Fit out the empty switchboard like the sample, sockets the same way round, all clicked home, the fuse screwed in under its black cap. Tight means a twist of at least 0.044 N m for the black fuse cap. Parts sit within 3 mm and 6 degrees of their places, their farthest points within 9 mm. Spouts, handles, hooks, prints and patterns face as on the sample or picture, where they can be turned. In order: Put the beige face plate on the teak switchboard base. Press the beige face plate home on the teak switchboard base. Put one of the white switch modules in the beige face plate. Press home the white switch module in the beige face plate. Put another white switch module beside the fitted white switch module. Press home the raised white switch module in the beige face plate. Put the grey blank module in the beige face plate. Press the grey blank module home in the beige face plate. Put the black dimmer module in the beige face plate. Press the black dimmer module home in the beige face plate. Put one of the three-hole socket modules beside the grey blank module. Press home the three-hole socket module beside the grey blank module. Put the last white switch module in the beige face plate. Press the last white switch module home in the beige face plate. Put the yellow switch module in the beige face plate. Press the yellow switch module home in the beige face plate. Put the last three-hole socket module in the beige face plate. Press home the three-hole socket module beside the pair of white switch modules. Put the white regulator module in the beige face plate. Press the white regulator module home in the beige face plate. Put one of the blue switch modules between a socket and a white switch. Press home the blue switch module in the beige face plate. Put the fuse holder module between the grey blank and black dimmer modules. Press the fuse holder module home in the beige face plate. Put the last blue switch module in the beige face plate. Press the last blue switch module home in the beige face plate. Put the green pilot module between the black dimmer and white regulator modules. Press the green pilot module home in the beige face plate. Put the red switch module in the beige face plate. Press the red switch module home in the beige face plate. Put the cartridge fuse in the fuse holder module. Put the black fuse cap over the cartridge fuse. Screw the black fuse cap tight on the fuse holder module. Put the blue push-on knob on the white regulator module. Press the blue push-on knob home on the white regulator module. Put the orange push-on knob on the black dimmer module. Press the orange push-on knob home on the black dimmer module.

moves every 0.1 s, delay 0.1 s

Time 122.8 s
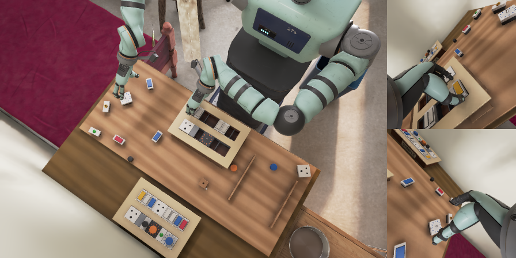C576 R442736344500600500445500417081t513490603i518589604m503590605e468656427 L500754330500600500555500584025t513486605i513434606m505463562e571702302

Lt500491500i501512500
Lt500491500i500506500
Lt500496500i500505500
Lt500496500
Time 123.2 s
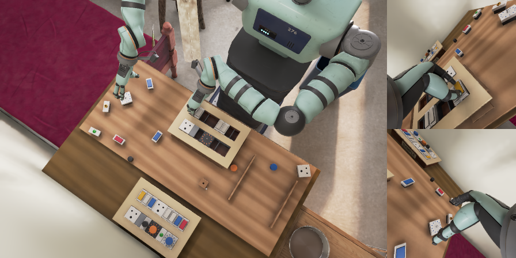C576 R442736343500600500445500417081t513490603i518589604m503590605e468656427 L501754330500600500555500584008t513475605i513447606m505463562e571702302

Lt500497499i501506499
Lt500498500i500501500
hold
hold
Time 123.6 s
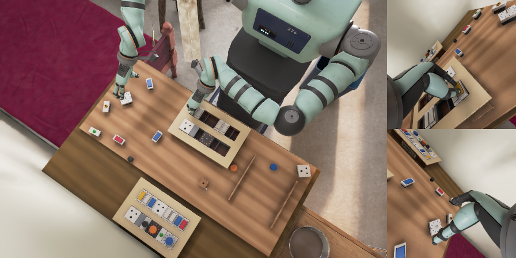C576 R442736344500600500445500417081t513490603i518589604m503590605e468656427 L501754330500600500555500584002t513472604i513451605m505463563e571702302

Li500499500
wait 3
L502500501
L502502501
L502504501
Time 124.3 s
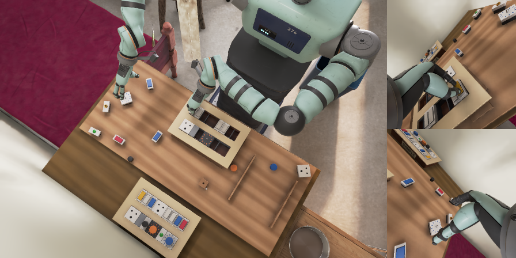C576 R442736344500600500445500417081t513490603i518589604m503590605e468656427 L501755330500600500555500584003t513472605i513450606m505463563e571702302

L502506501
L502508500
L502511500
L501514499
